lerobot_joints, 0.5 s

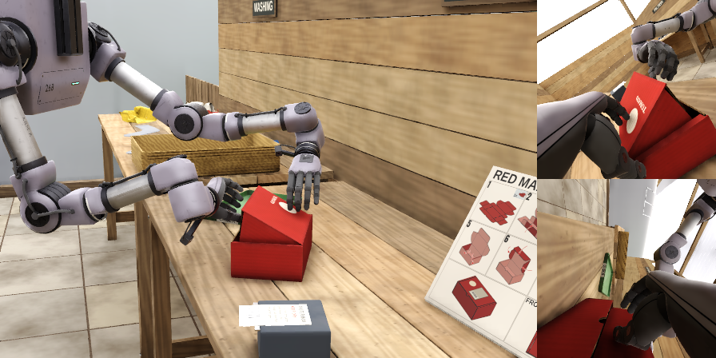R joints 12 -3 100 73 -88 -127, 508 -16 113, 61 65 -46, -60 75 26, 30, tips 16 24 125, 22 69 125, 5 70 125, -13 69 122, -33 70 109. L joints 50 -1 50 55 -94 -81, 632 88 108, 1 -31 -95, -3 95 -31, 71, tips 15 -4 125, 24 -90 125, 5 -90 125, -15 -89 122, -37 -89 109. Torso joints 444. Base. Camera 837 -1385 523, -18 96 -23, 98 18 1
{"right_j1.pos": 11.7, "right_j2.pos": -3.5, "right_j3.pos": 100.5, "right_j4.pos": 72.7, "right_j5.pos": -88.5, "right_j6.pos": -127.0, "right_grip.pos": 31, "right_thumb_x.pos": 15.5, "right_thumb_y.pos": 24.3, "right_thumb_z.pos": 124.8, "right_index_x.pos": 22.5, "right_index_y.pos": 69.4, "right_index_z.pos": 125.0, "right_middle_x.pos": 5.0, "right_middle_y.pos": 69.5, "right_middle_z.pos": 125.3, "right_ring_x.pos": -12.8, "right_ring_y.pos": 69.3, "right_ring_z.pos": 121.7, "right_little_x.pos": -33.0, "right_little_y.pos": 70.5, "right_little_z.pos": 109.2, "left_j1.pos": 50.1, "left_j2.pos": -1.1, "left_j3.pos": 49.5, "left_j4.pos": 54.7, "left_j5.pos": -93.6, "left_j6.pos": -80.7, "left_grip.pos": 74, "left_thumb_x.pos": 14.9, "left_thumb_y.pos": -3.6, "left_thumb_z.pos": 124.6, "left_index_x.pos": 24.5, "left_index_y.pos": -90.3, "left_index_z.pos": 124.9, "left_middle_x.pos": 5.0, "left_middle_y.pos": -89.6, "left_middle_z.pos": 125.0, "left_ring_x.pos": -14.6, "left_ring_y.pos": -89.5, "left_ring_z.pos": 121.8, "left_little_x.pos": -36.9, "left_little_y.pos": -89.2, "left_little_z.pos": 109.0, "t1.pos": 443.9, "forward.pos": 0.0, "left.pos": 0.0, "turn_left.pos": 0.0}

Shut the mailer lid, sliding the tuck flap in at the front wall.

{"right_j1.pos": 8.4, "right_j2.pos": -3.0, "right_j3.pos": 107.2, "right_j4.pos": 73.1, "right_j5.pos": -89.5, "right_j6.pos": -123.8, "right_grip.pos": 38, "right_thumb_x.pos": 14.0, "right_thumb_y.pos": 18.3, "right_thumb_z.pos": 125.5, "right_index_x.pos": 22.3, "right_index_y.pos": 69.5, "right_index_z.pos": 124.9, "right_middle_x.pos": 5.0, "right_middle_y.pos": 69.7, "right_middle_z.pos": 125.4, "right_ring_x.pos": -13.0, "right_ring_y.pos": 69.4, "right_ring_z.pos": 121.8, "right_little_x.pos": -32.6, "right_little_y.pos": 70.2, "right_little_z.pos": 109.4, "left_j1.pos": 48.7, "left_j2.pos": -1.3, "left_j3.pos": 49.2, "left_j4.pos": 54.1, "left_j5.pos": -92.9, "left_j6.pos": -82.2, "left_grip.pos": 72, "left_thumb_x.pos": 14.8, "left_thumb_y.pos": -3.0, "left_thumb_z.pos": 124.6, "left_index_x.pos": 24.5, "left_index_y.pos": -85.8, "left_index_z.pos": 126.1, "left_middle_x.pos": 5.0, "left_middle_y.pos": -89.8, "left_middle_z.pos": 125.0, "left_ring_x.pos": -14.6, "left_ring_y.pos": -89.4, "left_ring_z.pos": 121.7, "left_little_x.pos": -36.8, "left_little_y.pos": -88.6, "left_little_z.pos": 109.1, "t1.pos": 443.6, "forward.pos": -0.1, "left.pos": 0.0, "turn_left.pos": 0.0}
